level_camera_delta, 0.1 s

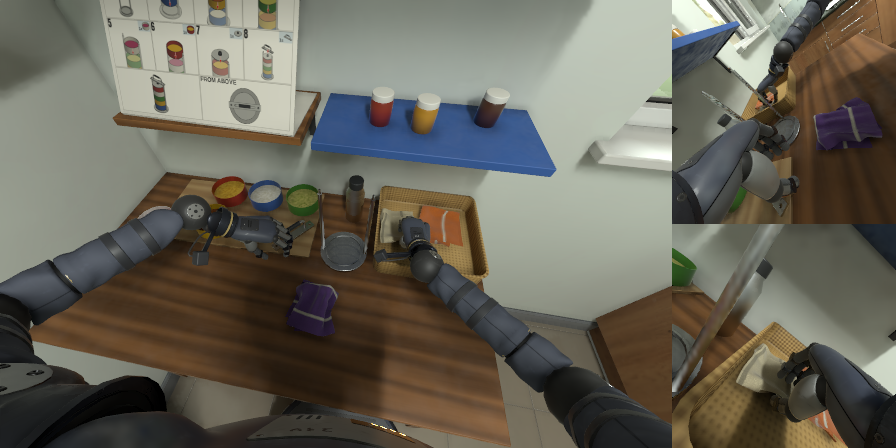R 204 656 466, 3 91 42, 8 -42 90, 26, tips 15 26 125, 21 67 126, 4 68 125, -12 68 122, -28 70 109. L -159 585 359, 18 98 3, -97 18 -16, 40, tips 15 -20 125, 21 -75 125, 4 -75 125, -13 -75 122, -28 -77 109. Base. Head 8 52. Camera 698, 0 79 62, 100 0 0

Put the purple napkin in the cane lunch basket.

R499484492496500500504t500498500i500502500m500502501r500502500l500502500 L500500500500500500501t500500500i500500500m500500500r500500500l500500500 B500500500 E501500
